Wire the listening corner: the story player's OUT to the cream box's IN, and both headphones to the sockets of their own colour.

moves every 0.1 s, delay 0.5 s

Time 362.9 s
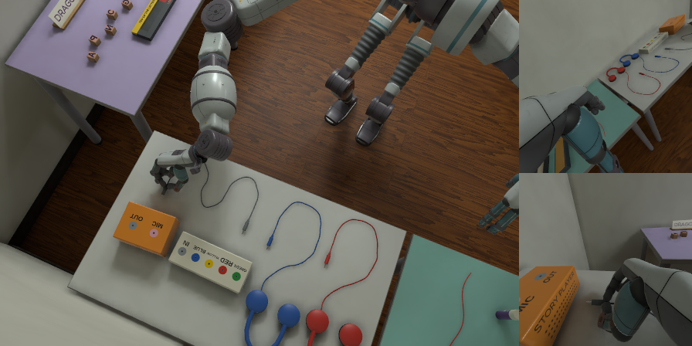C571 R429828351472581448412500547000t525543633i528568636m509556578e473787481 L667775323500600501561499579119t521513652i530370654m506370654e754795390

R491452486516476498500t501506497i501494497e500462485
R491467485516476500500t501507496i501493496e504470482
R491481485516476501500t501508496
R492493485516476502500t501509496i501492495
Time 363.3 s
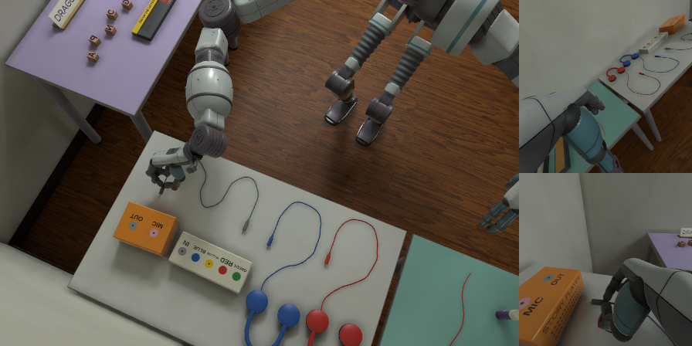C571 R428820349479585452407499537000t524543633i528568636m509556578e472781480 L667775323500600501561499579119t521513652i530370654m506370654e754795390

R492498485515477504500t502510495i502491494
R493501485515477506500
R494500484515476507500
R494501484514476508500
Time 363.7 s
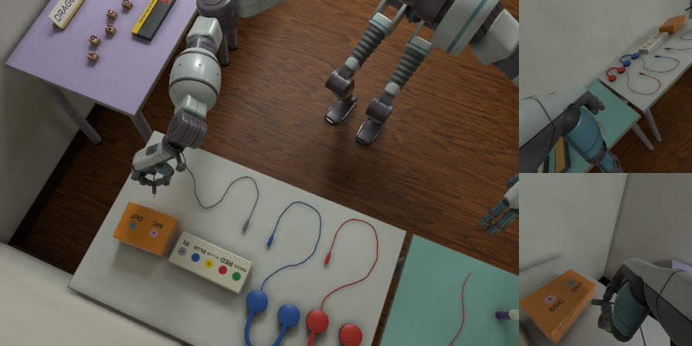C571 R425801344496595469400497504000t524543633i528568636m509556578e472766474 L667774323500600501561499579119t521513652i530370654m506370654e754795390

R494500485513477510500
R495500486512477511500e510491483
R495501486511477512500
R495501487510477513500
